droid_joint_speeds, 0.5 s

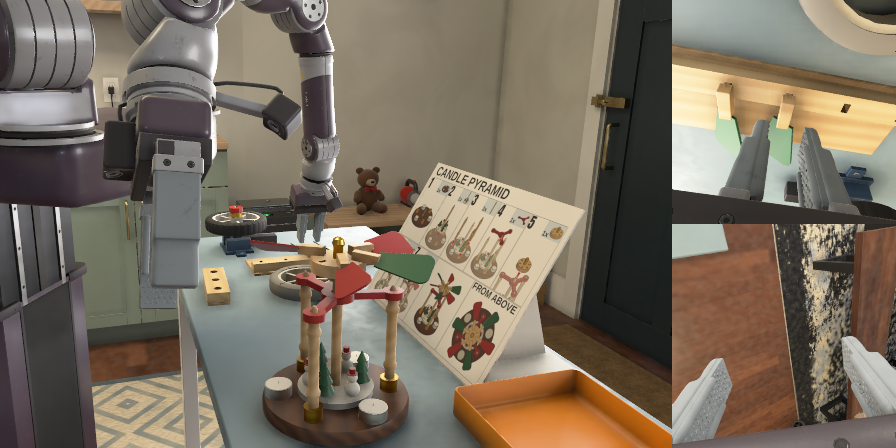R joints 32 -4 46 112 95 -18 17, 322 -437 305, 15 -47 -87, 49 -73 48, 94. L joints 51 38 57 80 84 -17 -17, 219 494 76, -16 28 -95, -87 -50 0, 27. Torso joints 853. Base. Camera 512 -825 459, -17 95 -26, 98 18 2

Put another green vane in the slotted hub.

[0.00, 0.01, -0.02, 0.01, -0.01, 0.00, 0.02, 0.00, -0.01, -0.01, 0.03, -0.04, 0.11, -0.01, -0.09, 0.72, -0.001, 0.000, 0.000, 0.000]
